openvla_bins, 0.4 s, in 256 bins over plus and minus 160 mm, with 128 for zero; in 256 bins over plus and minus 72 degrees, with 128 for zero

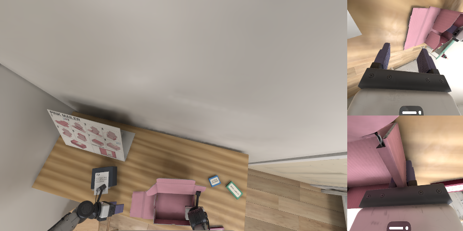R 108 533 819, 0 36 93, 100 5 -2, 10. L -305 496 782, 64 31 70, 76 -20 -62, 65. Base. Head 0 69. Camera 976, 0 -36 -93

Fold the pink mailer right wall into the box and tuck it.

129 123 117 128 119 132 21 128 128 128 128 128 128 176 128 128 128 128 128
